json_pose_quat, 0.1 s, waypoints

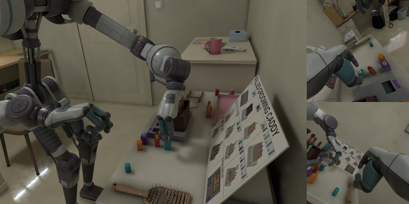R 529 -341 161, 66 6 -75, 74 6 67, 10, tips 24 37 134, 26 80 135, 9 54 93. L 679 -161 68, 0 0 -100, -8 100 0, 24, tips 21 -27 153, 22 -89 155, 9 -54 93. Base. Camera 864 -794 528, -31 84 -44, 95 31 -7
{"right": {"position": [0.529, -0.341, 0.161], "rotation": [0.239, 0.631, 0.689, 0.264], "gripper": 0.010, "thumb": [0.024, 0.037, 0.134], "index": [0.026, 0.080, 0.135], "middle": [0.009, 0.054, 0.093]}, "left": {"position": [0.679, -0.161, 0.068], "rotation": [0.002, 0.038, -0.999, 0.001], "gripper": 0.024, "thumb": [0.021, -0.027, 0.153], "index": [0.022, -0.089, 0.155], "middle": [0.009, -0.054, 0.093]}, "base": [0.000, 0.000, 0.000]}

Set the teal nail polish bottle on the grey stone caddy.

{"right": {"position": [0.529, -0.341, 0.162], "thumb": [0.024, 0.036, 0.134], "middle": [0.008, 0.054, 0.093]}, "left": {"position": [0.680, -0.160, 0.050], "rotation": [0.001, 0.038, -0.999, 0.001], "gripper": 0.025}, "base": [0.000, -0.001, -0.001]}
